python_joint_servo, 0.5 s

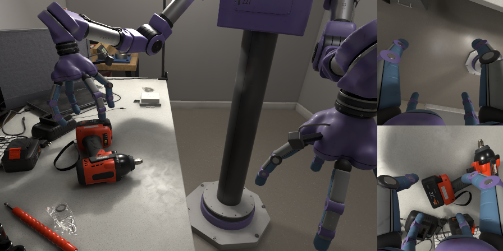R joints 30 25 75 89 -137 67, 627 -409 118, 1 24 -97, 95 -30 -7, 145, tips 0 -83 179, 82 0 179, 0 82 179, -82 0 179. L joints 49 0 55 47 -131 138, 736 258 142, 0 0 -100, 0 -100 0, 195, tips 0 110 179, 110 0 179, 0 -110 179, -110 0 179. Camera 1173 144 466, -83 -31 -46, -39 92 7
right.servo_j([0.531, 0.439, 1.307, 1.553, -2.388, 1.176])
right.gripper.move(0.145)
right.move_thumb(0.000, -0.083, 0.179)
right.move_index(0.082, 0.000, 0.179)
right.move_middle(0.000, 0.082, 0.179)
right.move_ring(-0.082, 0.000, 0.179)
left.servo_j([0.850, 0.000, 0.964, 0.828, -2.283, 2.400])
left.gripper.move(0.195)
left.move_thumb(0.000, 0.110, 0.179)
left.move_index(0.110, 0.000, 0.179)
left.move_middle(0.000, -0.110, 0.179)
left.move_ring(-0.110, 0.000, 0.179)

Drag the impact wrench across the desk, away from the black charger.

right.servo_j([0.520, 0.418, 1.275, 1.499, -2.343, 1.124])
right.move_thumb(0.000, -0.083, 0.180)
right.move_index(0.083, 0.000, 0.179)
right.move_middle(0.000, 0.083, 0.179)
right.move_ring(-0.083, 0.000, 0.179)
left.servo_j([0.850, 0.000, 0.964, 0.829, -2.284, 2.400])
left.gripper.move(0.183)
left.move_thumb(0.000, 0.098, 0.179)
left.move_index(0.098, 0.000, 0.179)
left.move_middle(0.000, -0.098, 0.179)
left.move_ring(-0.098, 0.000, 0.179)
